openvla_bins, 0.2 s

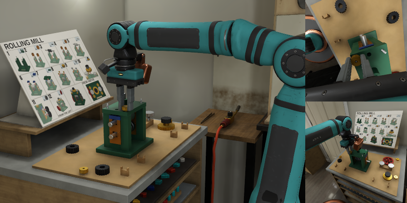R -85 14 1467, 0 96 26, -85 -14 51, 24. Camera 576, 0 -96 -27

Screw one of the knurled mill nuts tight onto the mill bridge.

128 128 128 128 158 136 0
